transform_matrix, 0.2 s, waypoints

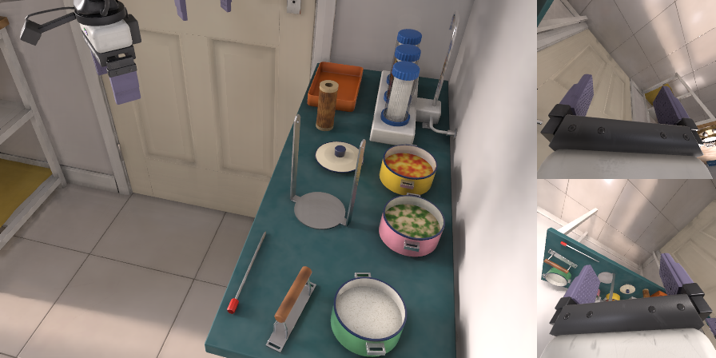R 404 -332 298, 0 0 -100, -72 69 0, 94. L 406 45 268, 0 -1 -100, -72 -69 1, 94. Base. Camera 811 -903 681, -19 71 -67, 96 26 1
right matrix: -0.695 -0.719 0.000 0.404 -0.719 0.695 -0.002 -0.332 0.001 -0.001 -1.000 0.298; gripper: 0.094
left matrix: 0.690 -0.724 0.000 0.406 -0.724 -0.690 -0.008 0.045 0.005 0.005 -1.000 0.268; gripper: 0.094
base: 0.000 0.000 0.000

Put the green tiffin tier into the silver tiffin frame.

right matrix: -0.697 -0.717 0.002 0.404 -0.717 0.697 0.003 -0.332 -0.003 0.001 -1.000 0.298
left matrix: 0.691 -0.722 -0.001 0.405 -0.722 -0.691 -0.004 0.045 0.002 0.003 -1.000 0.268
base: 0.000 0.000 -0.091
